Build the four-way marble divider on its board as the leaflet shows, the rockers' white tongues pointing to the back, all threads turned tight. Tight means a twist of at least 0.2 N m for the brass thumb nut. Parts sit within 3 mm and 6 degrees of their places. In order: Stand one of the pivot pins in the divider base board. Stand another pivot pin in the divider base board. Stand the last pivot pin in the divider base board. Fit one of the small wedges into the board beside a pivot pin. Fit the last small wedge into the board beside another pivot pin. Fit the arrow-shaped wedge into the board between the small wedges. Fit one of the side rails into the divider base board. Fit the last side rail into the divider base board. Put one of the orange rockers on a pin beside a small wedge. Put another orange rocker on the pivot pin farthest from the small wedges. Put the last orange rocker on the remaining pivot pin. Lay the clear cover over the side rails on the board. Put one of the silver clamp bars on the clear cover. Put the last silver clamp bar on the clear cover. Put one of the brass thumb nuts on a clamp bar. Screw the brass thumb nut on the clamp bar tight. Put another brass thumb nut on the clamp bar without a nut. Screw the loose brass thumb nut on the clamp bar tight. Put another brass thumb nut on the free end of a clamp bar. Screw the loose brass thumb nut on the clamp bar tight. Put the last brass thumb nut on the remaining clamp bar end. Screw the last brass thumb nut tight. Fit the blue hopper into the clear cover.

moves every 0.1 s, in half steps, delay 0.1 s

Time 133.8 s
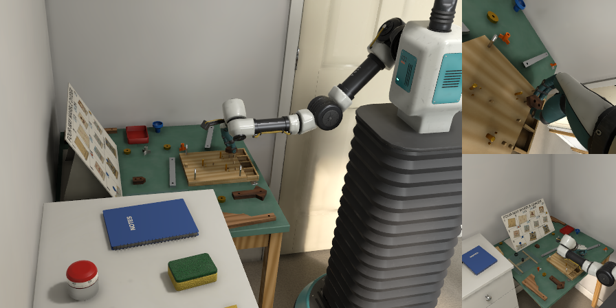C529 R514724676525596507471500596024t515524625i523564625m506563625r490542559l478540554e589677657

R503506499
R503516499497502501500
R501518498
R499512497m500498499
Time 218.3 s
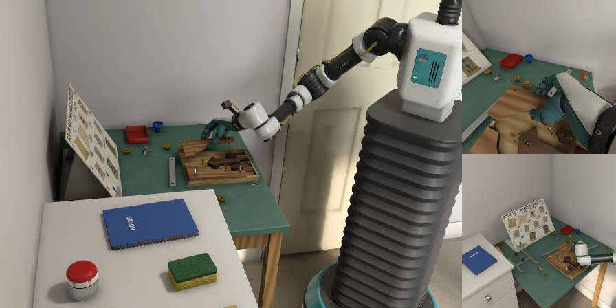C529 R492720678443581486469495595038t515522624i524573625m506576625r490543556l478542551e588674712

R503500499
R502500501499500502500
R502502501
R503500499499500502500
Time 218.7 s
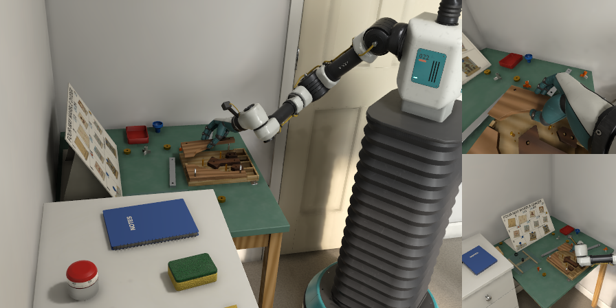C529 R492721678443581486470495595038t515521624i524573625m506576625r490543556l478542551e589675712

hold
hold
hold
R500504500499500502500
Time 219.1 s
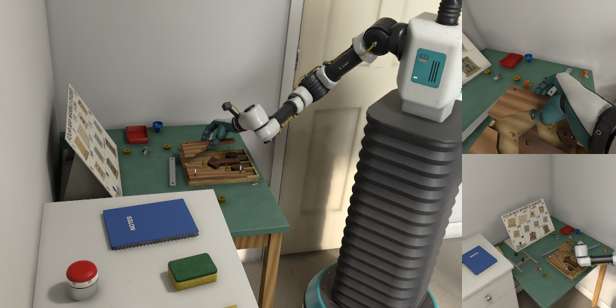C529 R492721678442580486470495595038t515521624i524573625m506576625r490543556l478542551e589675711

R500510500
R500510500499498502500
R501504498499498502500
hold
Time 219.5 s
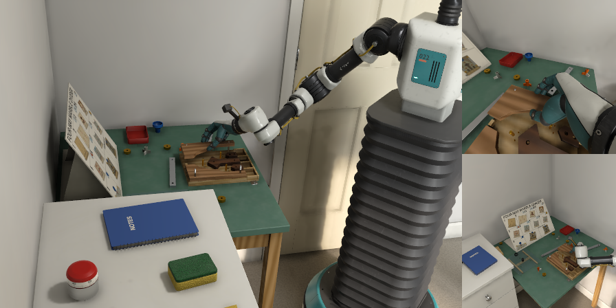C529 R492723678442580485469495595038t515521624i524572625m506576625r490543556l478542551e590676711

R503500499
hold
R502500501
R502500501
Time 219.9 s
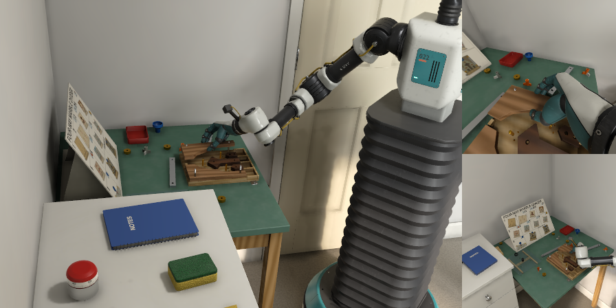C529 R492724678441580485469495595038t515521624i524572625m506576625r490543556l478542551e590676711

R500500500
hold
R499500497
R501502498
